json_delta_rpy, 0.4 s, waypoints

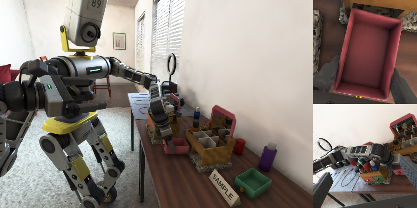R 308 -278 351, 47 88 -10, 79 -47 -39, 110. L 516 -12 50, 34 14 -93, 40 -92 0, 72. Base. Camera 596 -639 473, -24 91 -33, 96 27 5

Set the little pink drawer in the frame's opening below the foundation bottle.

{"right": {"position": {"x": 0.0, "y": 0.2, "z": -0.1}}, "left": {"position": {"x": 5.6, "y": 4.9, "z": -0.2}, "rotation": {"roll": -0.1, "pitch": 0.1, "yaw": 0.0}, "grip": 0.60}, "base": {"forward": 0.1, "left": 0.0, "turn_left": 0.0}}
